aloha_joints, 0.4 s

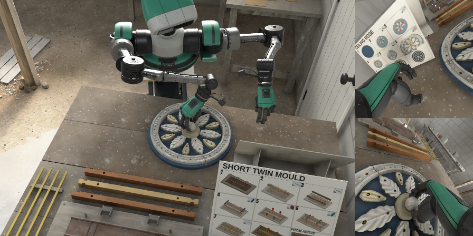R joints 117 -8 -97 79 83 -114 141, 477 90 65, 0 0 -100, 51 -86 0, 26, tips 4 27 123, 27 66 125, 7 69 126, -10 43 56, -22 42 51. L joints 96 97 -68 123 83 -69 28, 472 382 111, -1 -1 -100, -100 0 1, 49, tips 15 -14 125, 24 -79 125, 6 -79 125, -10 -40 66, -21 -40 59. Torso joints 164. Base. Camera 1579 -47 1309, -68 5 -73, 5 100 1
[1.672, 1.698, -1.181, 2.139, 1.448, -1.201, 0.486, 0.51, 0.015, -0.014, 0.125, 0.024, -0.079, 0.125, 0.006, -0.079, 0.125, -0.010, -0.040, 0.066, -0.021, -0.040, 0.059, 2.046, -0.133, -1.694, 1.384, 1.446, -1.985, 2.459, 0.27, 0.004, 0.027, 0.123, 0.027, 0.066, 0.125, 0.007, 0.069, 0.126, -0.010, 0.043, 0.056, -0.022, 0.042, 0.051, 0.164, 0.000, 0.000, 0.000]

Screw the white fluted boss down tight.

[1.671, 1.698, -1.182, 2.139, 1.448, -1.200, 0.486, 0.52, 0.015, -0.015, 0.125, 0.024, -0.079, 0.125, 0.006, -0.079, 0.125, -0.010, -0.040, 0.066, -0.021, -0.040, 0.059, 2.040, -0.141, -1.691, 1.362, 1.457, -2.000, 2.490, 0.11, 0.029, 0.057, 0.112, 0.021, 0.052, 0.120, 0.005, 0.052, 0.119, -0.010, 0.043, 0.056, -0.021, 0.041, 0.052, 0.164, -0.001, 0.000, 0.000]
